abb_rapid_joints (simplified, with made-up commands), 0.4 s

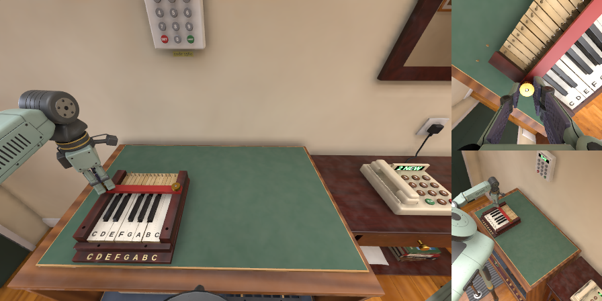R joints -71 103 78 99 75 99 44, 696 167 107, 0 0 -100, -97 -26 0, 24. Torso joints 617. Base. Camera 234 -34 517, 71 -31 -64, -40 -92 0
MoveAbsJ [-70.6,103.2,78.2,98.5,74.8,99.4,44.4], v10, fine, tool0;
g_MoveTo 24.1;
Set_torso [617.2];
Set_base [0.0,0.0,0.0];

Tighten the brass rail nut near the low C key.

MoveAbsJ [-70.6,103.0,78.3,98.8,75.2,99.3,95.4], v10, fine, tool0;
g_MoveTo 0.3;
Set_base [0.0,0.1,0.0];
